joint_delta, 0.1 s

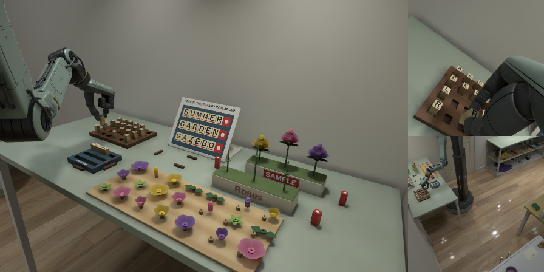R joints -86 11 101 -25 -81 41, 197 552 103, 2 4 -100, 74 67 5, 2, tips 19 40 148, 21 70 150, 8 54 77, -13 51 68. Torso joints 693. Camera 351 -544 445, 22 90 -38, 97 -23 3

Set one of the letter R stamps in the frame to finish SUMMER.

R519441583508490472498t502514496i502488496m500500500r500500500
